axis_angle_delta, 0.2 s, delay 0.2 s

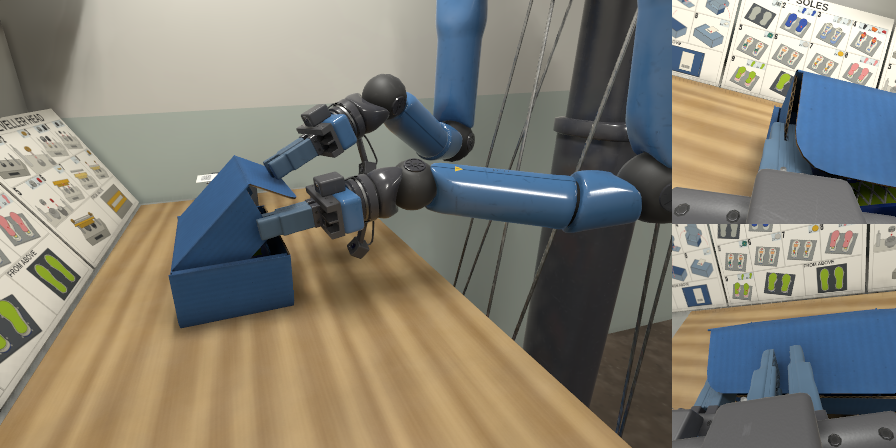R 511 10 191, 88 24 -40, 23 -97 -8, 13. L 541 108 133, 99 8 -13, 9 -100 4, 2. Base. Camera 576 614 322, -23 -91 -35, -96 26 -3

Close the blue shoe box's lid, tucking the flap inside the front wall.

right position: -0.9 -0.1 -0.3; rotation: -0.09 0.98 -0.16 1.5
left position: 0.2 0.0 0.0; rotation: -0.56 0.83 0.00 0.5; gripper: 1.3
base: 0.0 0.0 0.0
